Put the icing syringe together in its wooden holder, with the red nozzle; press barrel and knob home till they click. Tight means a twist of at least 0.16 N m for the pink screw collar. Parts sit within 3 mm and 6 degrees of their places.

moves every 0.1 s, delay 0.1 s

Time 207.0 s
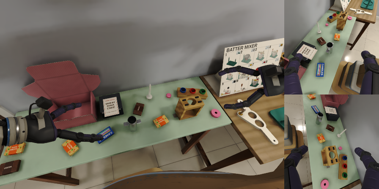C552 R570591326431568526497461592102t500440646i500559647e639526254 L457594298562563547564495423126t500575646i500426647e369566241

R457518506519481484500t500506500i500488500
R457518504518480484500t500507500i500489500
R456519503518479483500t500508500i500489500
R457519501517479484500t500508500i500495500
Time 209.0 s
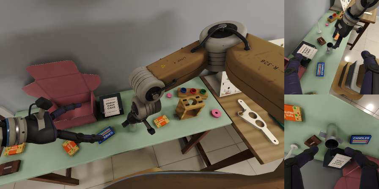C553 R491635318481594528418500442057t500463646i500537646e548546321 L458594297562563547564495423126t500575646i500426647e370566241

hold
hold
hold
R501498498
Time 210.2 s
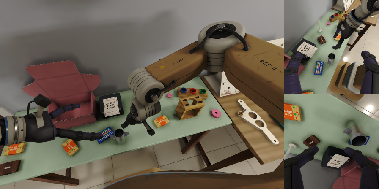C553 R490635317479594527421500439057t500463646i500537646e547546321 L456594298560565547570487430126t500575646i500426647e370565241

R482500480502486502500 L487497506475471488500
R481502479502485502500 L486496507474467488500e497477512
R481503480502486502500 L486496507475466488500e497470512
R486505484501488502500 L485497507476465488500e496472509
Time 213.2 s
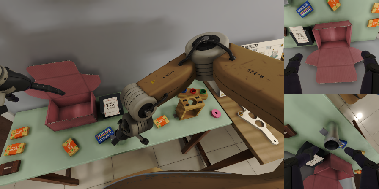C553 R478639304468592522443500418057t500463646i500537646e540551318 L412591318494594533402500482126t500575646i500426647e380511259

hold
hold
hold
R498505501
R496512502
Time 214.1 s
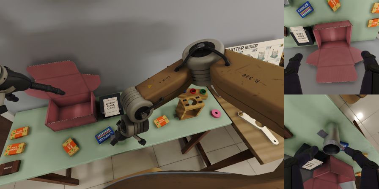C553 R475645306468592522443500418056t500463646i500536647e539555316 L412590318494594533402500482126t500575646i500426647e380510259

R498506501t500505500i500495500
Rt500505500i500495500
Rt500505500i500495500
Rt500500499i500495500
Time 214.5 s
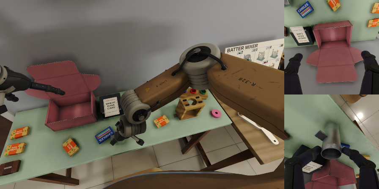C553 R474649307468592522443500418043t500470646i500530647e538557315 L413590318494594533402500482126t500575646i500426647e380510259

Rt500506498i500491498
Rt500521493i500471489
Rt500534486i500456477
Rt500536483i500452472
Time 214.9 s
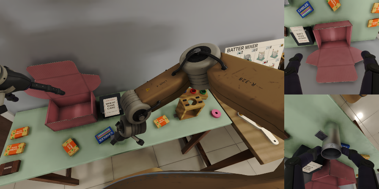C553 R474649307468592522443500418038t500472645i500527646e538557315 L413590318494594533402500482126t500575646i500426647e380510259

R502497499t500535483i500451472
R503487500
R506476502t500534484i500451471
R518471506
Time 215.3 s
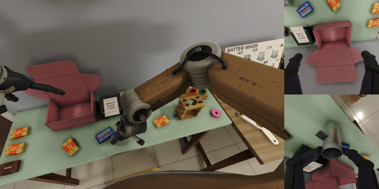C553 R474647307468592523443500418036t500474645i500527646e539556316 L413590318494594533402500482126t500575646i500426647e380510259

R532468513
R541469517
R544472518
R545474518e549476510
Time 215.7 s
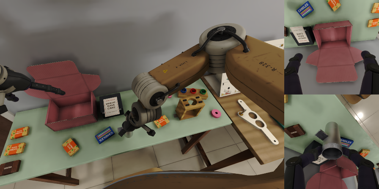C553 R486634312467592523443500418036t500474645i500527646e551547322 L413590318494594533402500482126t500575646i500426647e381510259

R544475518e550477505
R544476518e553480501
R545477518e555483496
R546477518e556485490
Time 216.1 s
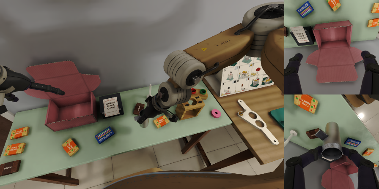C553 R505624321467592523443500418036t500474645i500527646e573537324 L412590318494594533402500482126t500575646i500426647e380510258

R545478519e556485484
R546479519
R545481519
R545482519
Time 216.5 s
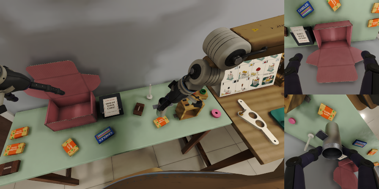C553 R525614329467592523443500418036t500474645i500527646e598531317 L412590318494594533402500482126t500575646i500426647e380510258

R545483519
R547485519
R548488520
R547494520
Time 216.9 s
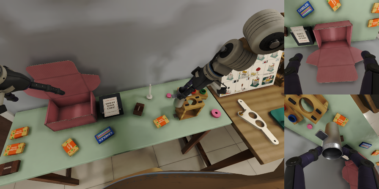C553 R545608338467592522443500418036t500474645i500527646e617530304 L412590318494594533402500482126t500575646i500426647e380510258

R543501518e515502482
R531510513500499499500
R518516507
R508511502
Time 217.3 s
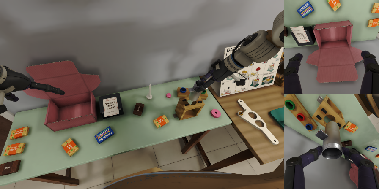C553 R563609346467592522444500417036t500474645i500527646e625532296 L412590318494594533402500482126t500575646i500426647e379510259

hold
R499498498
hold
R499498498
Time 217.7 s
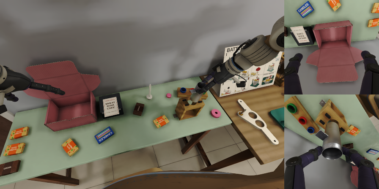C553 R565612347467592522444500417036t500474645i500527646e625533295 L412590318494594533402500482126t500575646i500426647e379510258

hold
R498498498
R497497498
hold
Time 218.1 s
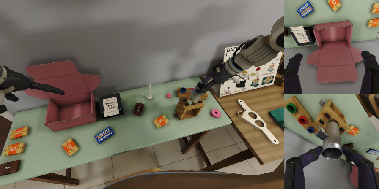C553 R565612347468592522444500417036t500474645i500527646e625533295 L412590318494594533402500482126t500575646i500426647e379510259

hold
hold
R498505500499498500500
R496511502498496499500
R497514502498497499500
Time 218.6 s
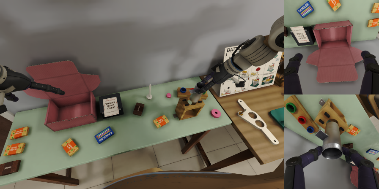C553 R564613347467592521445500416036t500474645i500527646e625533296 L412590318494594533402500482126t500575646i500426647e379510259

R499513500
R500516498
R500520497
R499522498
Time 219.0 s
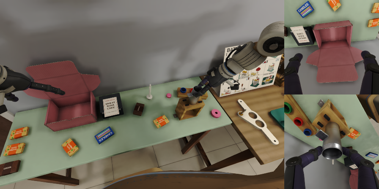C553 R564621348467593518447498415036t500474645i500527646e623535299 L412590318494594533402500482126t500575646i500426647e380510258

R499520499
R499516499
R499512499
R500512498
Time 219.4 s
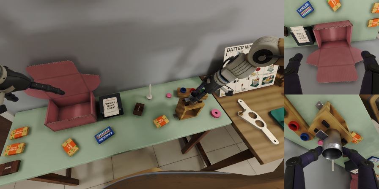C553 R563630348467593518448498415036t500475645i500527646e621539301 L412590318494594533402500482126t500575646i500426647e380510258

R500511499
R500509499
hold
hold
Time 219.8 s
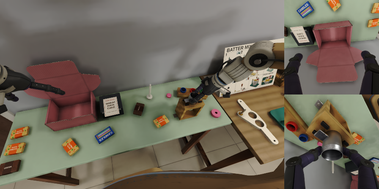C553 R563633349467592519448499415034t500475645i500526645e620541302 L412590318494594533402500482126t500575646i500426647e380511259

hold
R501502498t500517494i500473490
R499499498t500499500i500499500
R499499499t500498500i500502500
Rt500497500i500503500
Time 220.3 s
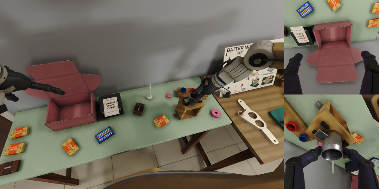C553 R563633349467593518447498415036t500474645i500527645e620540302 L412590318494594533402500482126t500575646i500426647e380510259

Ri500502500
Rt500498500
hold
R500497498t500499500i500501500 L500499498
R502495497t500498501i500502501
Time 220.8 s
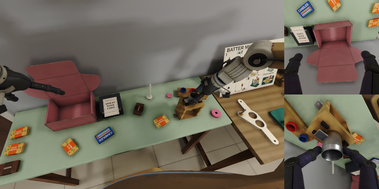C553 R562633349467593518447498415043t500470645i500530646e620540302 L412590318494594533402500482126t500575646i500426647e380510259

R503493495t500497501
Ri500502501
R500497498
hold
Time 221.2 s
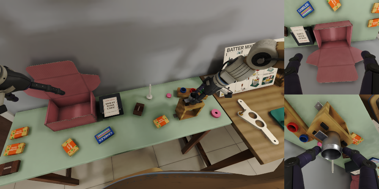C553 R563631347468593518447498415047t500468646i500532646e621540300 L412590318494594533402500482126t500575646i500426647e380510259

Rt500504501i500495500
hold
Rt500504500i500495500
Rt500501500i500495500
Rt500508498i500490498
Rt500522493i500470489
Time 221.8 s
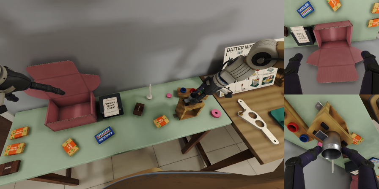C553 R563631348467593518447498415041t500470646i500528647e621540300 L412590318494594533402500482126t500575646i500426647e380510259

Rt500534485i500455476
Rt500536483i500451471
Rt500536482i500450470
Rt500535483
